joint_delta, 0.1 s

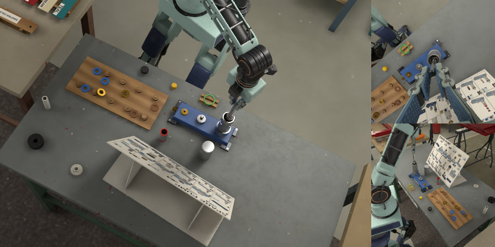R joints -8 34 64 92 -25 75 84, 299 393 272, -10 0 -99, 14 99 -1, 13. Torso joints 354. Base. Camera 978 559 1495, -38 -18 -91, -64 75 12

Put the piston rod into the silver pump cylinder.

R494510487519491473505494
